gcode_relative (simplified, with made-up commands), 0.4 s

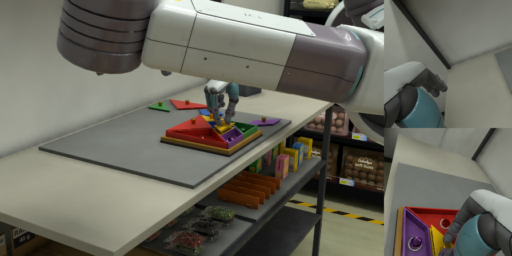R 445 -523 84, -6 6 -100, 80 60 -1, 2, tips 21 40 153, 24 71 155, 9 55 79. L 597 -63 325, 0 0 -100, -100 0 0, 119, tips 22 14 152, 30 -130 154, 6 -130 154. Camera 280 1070 549, 15 -94 -30, -99 -17 2

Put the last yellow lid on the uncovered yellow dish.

T1 G91 G1 X2.2 Y-1.0 Z-5.9 A-0.3 B-0.4 C0.0 S0.0
T2 G91 G1 X0.0 Y-0.1 Z0.0
